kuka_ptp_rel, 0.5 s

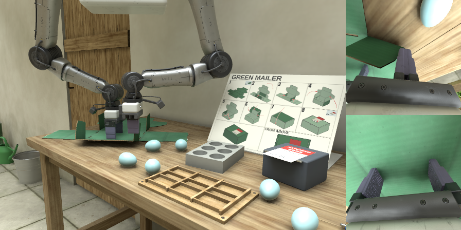R joints -28 23 -67 98 -18 -68 -5, -49 -70 15, 0 0 -100, -99 17 0, 90. L joints 0 20 -76 105 4 -85 -23, 122 23 68, 0 0 -100, 99 -16 0, 0. Torso joints 602. Base. Camera 1044 96 291, -98 7 -18, 8 100 0

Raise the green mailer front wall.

R: GRIP(90.4)
L: PTP_REL {A1 -3.60, A2 2.10, A3 -2.23, A4 7.01, A5 -3.94, A6 -4.13, A7 2.59}
L: GRIP(0.3)
